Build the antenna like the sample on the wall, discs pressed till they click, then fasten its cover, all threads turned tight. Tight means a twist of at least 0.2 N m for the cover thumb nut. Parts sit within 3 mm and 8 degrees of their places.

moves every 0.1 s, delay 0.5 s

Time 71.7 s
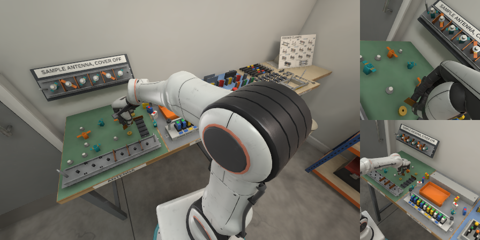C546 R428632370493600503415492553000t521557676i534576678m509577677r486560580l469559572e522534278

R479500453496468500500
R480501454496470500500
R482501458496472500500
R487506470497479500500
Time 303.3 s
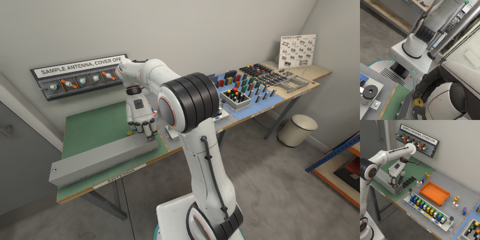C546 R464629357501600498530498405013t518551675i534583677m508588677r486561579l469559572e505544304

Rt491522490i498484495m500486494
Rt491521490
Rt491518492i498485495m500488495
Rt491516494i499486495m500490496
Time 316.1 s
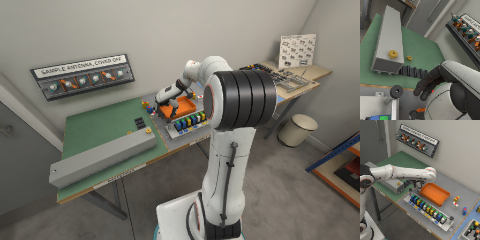C546 R481635392498600500400498505035t522538676i534594678m509594678r486557594l470556585e524538298

B501559500
B502556499
B502550499
B501541500
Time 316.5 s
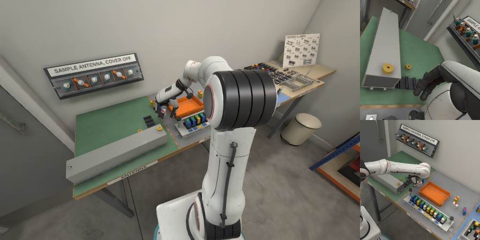C546 R481635392498600500400498505035t522538676i534594678m509594678r486557594l470556585e527538299

B501530500
B501517500
hold
hold
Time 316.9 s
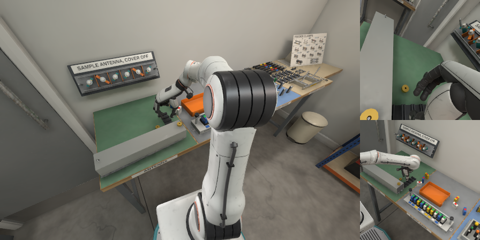C546 R482635392498600500400498505035t522538676i534594678m509594678r486557594l470556585e525538298

hold
hold
hold
hold
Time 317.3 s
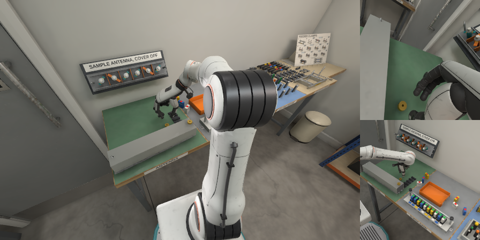C546 R482635392499600500400499505035t522538676i534594678m509594678r486557594l470556585e525538298

hold
R499508499
R498516498
R498519498500499500500
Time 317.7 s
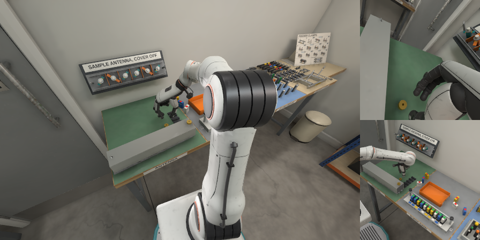C546 R481635392498600500400498505035t522538676i534594678m509594678r486557594l470556585e525538298

R498517498
R499511498
hold
hold
hold
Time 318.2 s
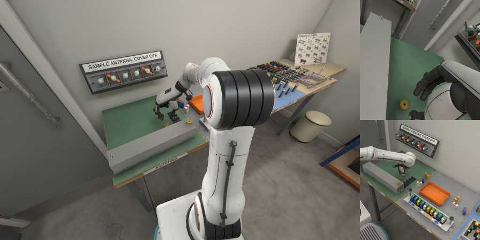C546 R481639392498600500400498505035t522538676i534594678m509594678r486557594l470556585e524539299

hold
R501502494
R501506489
R501510489
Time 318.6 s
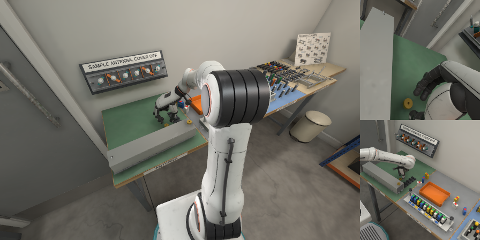C546 R480644392498600500400498504035t522538676i534594678m509594678r486557594l470556585e524539301

R501512492
R501511496
R501509498
R501505499
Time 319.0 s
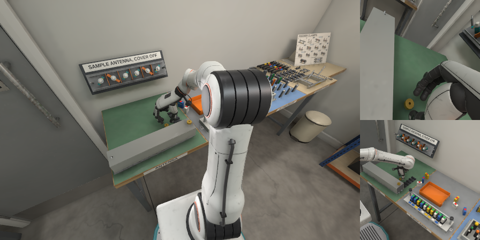C546 R480645389498600500400498504035t522538676i534594678m509594678r486557594l470556585e524539300

hold
hold
R500500499t500503500i500496500m500495500
R500499499
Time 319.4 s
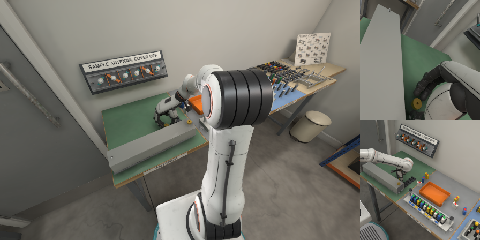C546 R481650387498600500400498504035t522538676i534594678m509594678r486557594l470556585e524539300

R500499499501500501500t500504500i500496500m500495500
Rt500503500i500496500m500495500
R501499500t500503500i500496500m500495500
Rt500503500i500496500m500495500
Rt500503500i500496500m500495500
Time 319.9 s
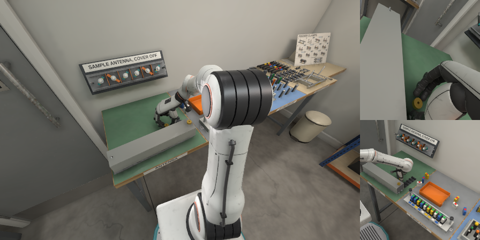C546 R481650387499600500400499504029t521540676i534591678m509590678r486557594l470556585e524539300

Rt499500500i500496500m500499499
Rt500499500i500495500m500500499
Rt500501500i499500500m500498499
R500498499t500506499i499500499m500496499r500500499l500500499
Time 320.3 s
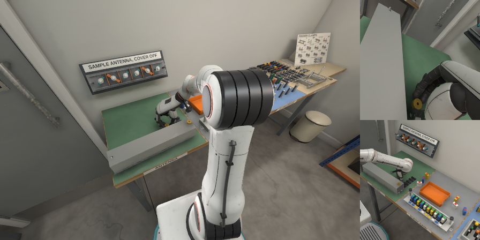C546 R481650387498600501400498504022t522543676i534587678m509586678r486557594l470556585e524539299

R500489499t501509498i499499499m500495499r500500496l500500496
R500476499500499500500i500497499m500496499l501500496
R498460496500497500500r500500496l501501496
R493449491500495500500m500495498r500500496l501501496
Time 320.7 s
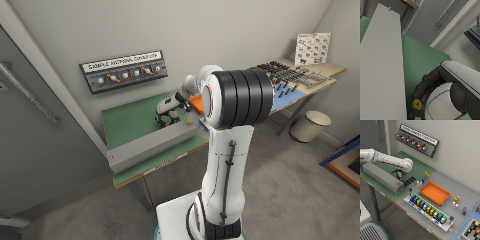C546 R481650387498600501400498504020t521543677i534583678m509584678r486557594l470556585e524539299

R483448480500488500500t500508498i499496499r500500496
R474457469499481499500t500509498m500494498r500501496l500501497
R466473461499476499500r500501496l500501497
R461486456499473500500r500501496l500501497
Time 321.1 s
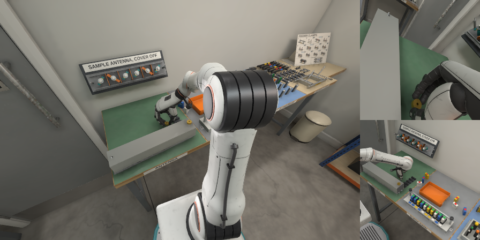C546 R480640387498600501400498502018t522545676i534584678m509583678r486557589l470556581e524537295

R459494453498471500500r500501496l500501497
R458498453498471500500
R458500452498471500500m499494497r499502498l500501498
R457500451498470501500
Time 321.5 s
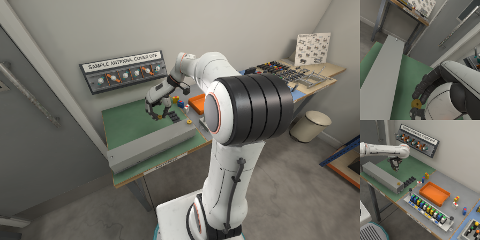C546 R469622375499600501403499476017t522545676i534584678m509583678r486558584l470558576e523536288

R458500452498470501500
R458500452498470500500
R459500453498471500500
R462501457498474501500
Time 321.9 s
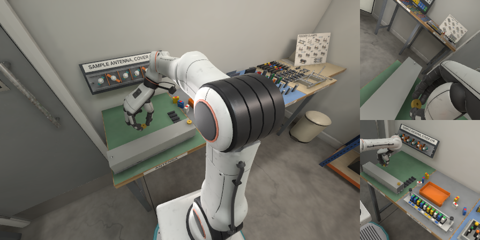C546 R451620355499600501422500437017t522545676i534584678m509583678r486559580l469559573e519536288

R474506470498482501500
R486510482499489501500
R495507492
R499502497499499501500
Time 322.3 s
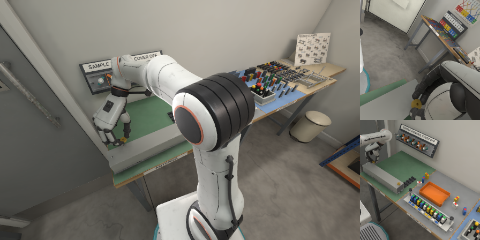C546 R432620334500600500458500409017t522545676i534583678m509582678r486560580l469559572e509538291

hold
hold
hold
hold
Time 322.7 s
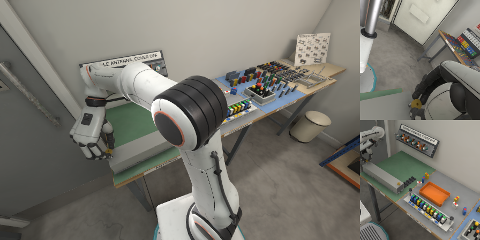C546 R424623325500600499476499403017t522545676i534583678m509582678r486560580l469559572e504540292

R502499500
hold
hold
R501499500
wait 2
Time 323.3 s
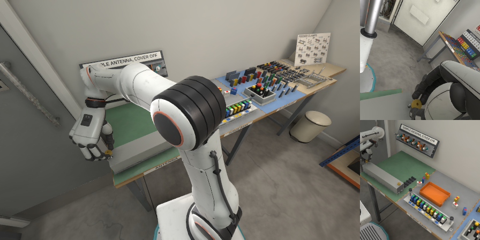C546 R424623325499600498476498403017t522545676i534583678m509582678r486560580l469559572e503540292

R503501498t499509498r500501499
R504503496
R504503496
R503503497
R502502498
hold
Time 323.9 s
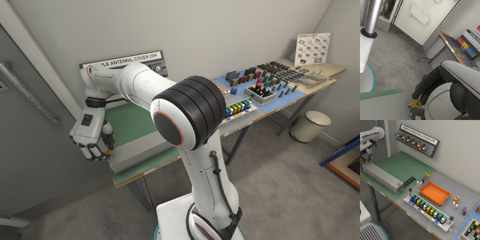C546 R425624325499600498476498403017t522545677i534583678m509582678r486560580l469559572e504540292

hold
R501501500
R501504500
R501506499
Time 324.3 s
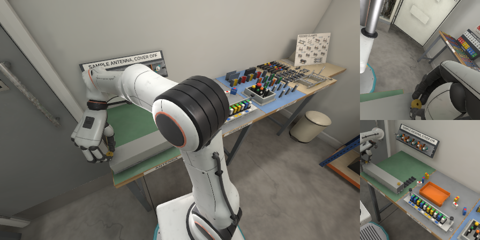C546 R426626324499600499476498403017t521545677i534583678m509582678r486561579l469559572e504539291

R501505499
R501503500
hold
hold
R501500500500521500500t499511497
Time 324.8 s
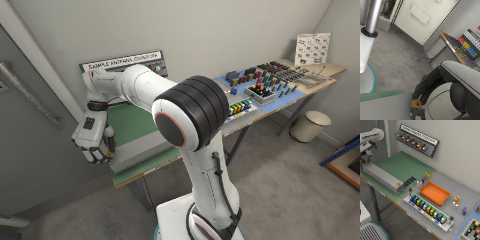C546 R426627324499600498476498403017t521545677i534583678m509582678r486561579l469559572e504539291

R502499500500543500500
R503499500500551501500
R502499499500550501500t501510497m500493497
R503499500500546501500
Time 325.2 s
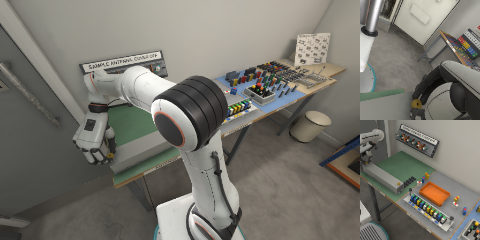C546 R425628324499600498476498403017t521545677i534583678m509582678r486561579l469559572e504539291

R503499500501541502500
R503499499502537502500
R503499499502533501500
R503499500501529501500
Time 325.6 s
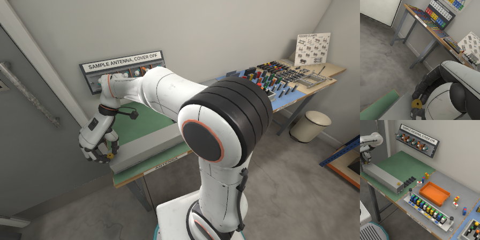C546 R425628324500600498420499441017t520545676i534583678m509583678r486561579l469559572e519534279

R503499500501526501500
R503499500501524500500
R503499500501522500500
R503499500501520500500
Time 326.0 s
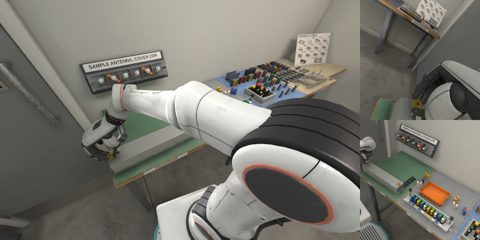C546 R426628324499600499400499493017t520546676i534584678m509583678r486561579l469559572e533534266

R502499500501519500500
R502499500501519500500
R502499500501519500500
R502499500501520500500t500508498i499494498
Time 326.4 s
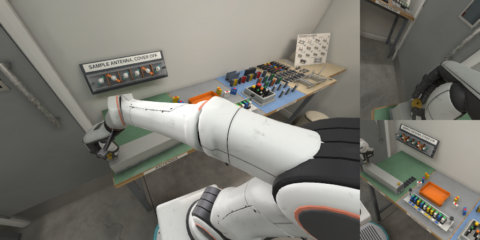C546 R426628324499600499404499526016t521547676i534585678m509584678r486561579l469559572e539535262

R502499500501521500500
R501499500500523499500
R501499500500525499500
R501499500501528500500
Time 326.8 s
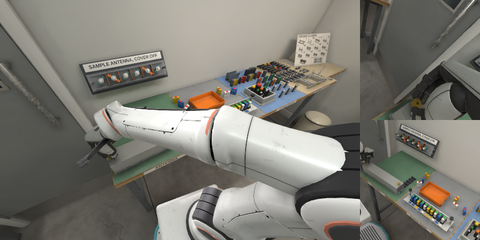C546 R426628324498600500416498553016t522547676i534585678m509584678r486561579l469559572e544536261

R501499500501535500500
R501499500500542499500
R500499500500546499500
R500499500500547499500
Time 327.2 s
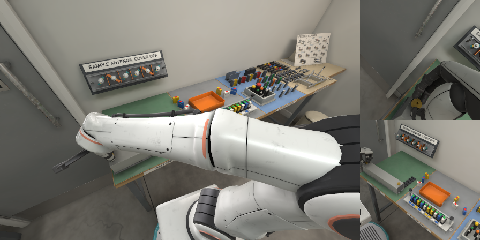C546 R426628324499600501442499581016t522546676i534584678m509583678r486561579l469559572e544535265

R500499500499550499500
R500499501499552499500
R500499501499553499500
R500499501499554499500
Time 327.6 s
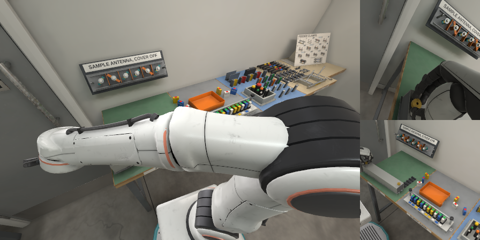C546 R426628324499600502489498599016t522546676i534584678m509583678r486561579l469559572e535534269

R500499501499554499500
R500500502498554499500
R500500502498554500500
R500500502499554500500
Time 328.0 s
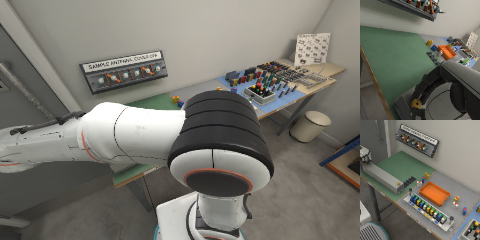C546 R426628324500600502562499579017t521545676i534584678m509583678r486561579l469559572e511535274

R501500502499553501500t502509498i499496499
R501499502498549501500
R502499503498546501500
R502500503499545501500
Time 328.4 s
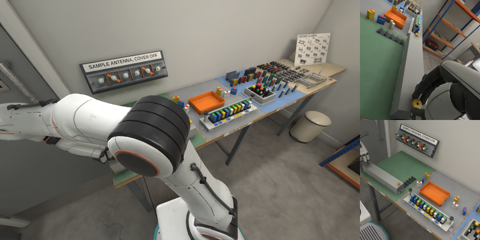C546 R426628324502600501600498497016t521546676i534583678m509583678r486561579l469559572e487545285

R502499502500541502500
R502499502500525502500
hold
R501499502500501502500
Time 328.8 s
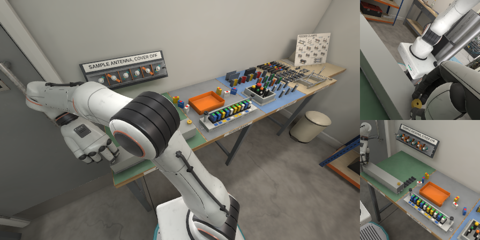C546 R426628324503600499570497428016t521546676i534584678m509583678r486561579l469559572e486548294

hold
hold
Rt502507498i499497499m500494497
Rt501502499i500499499m500498499
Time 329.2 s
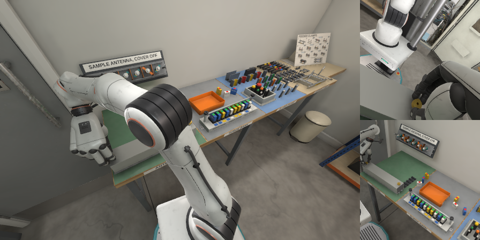C546 R426628324502600498537498407016t521546676i534584678m509583678r486561579l469559572e491546296

R502499502t500499500i500501500m500501500
Rt500499500i500501500m500501500
Rt500498500i500502500m500502500
Rt500497500i500502500m500502500
Rt500494500i500507500m500507500r500499502l500499502
Rt500496500m500509499r500496504
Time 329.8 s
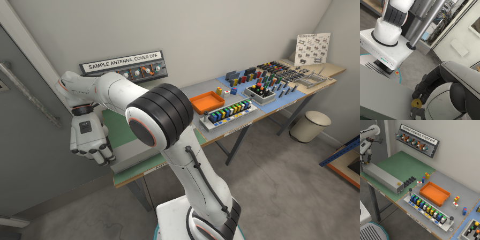C546 R426628324501600498536498407019t521545676i534585678m509585678r486561579l469559572e491545296

Rm500508499r500497508l501497507
Rm500503500r500499506l501499504
Ri499501500m500499500r500500504l502497505
Rr500500503l501498504
R501498500500497500500m500499500r500500503l501498504
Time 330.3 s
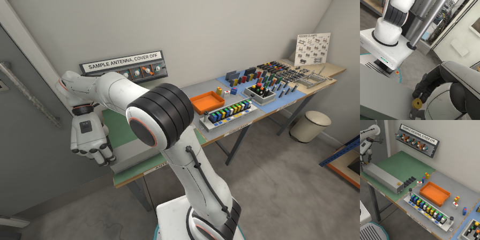C546 R426628324501600498536498407026t521541676i534588678m509588678r486560580l469559573e491545296

R501497500500482500500r500500503
R500497499500466500500r500500503l500501502
R499498498500458499500r500500503
R499497498500456499500l500501502
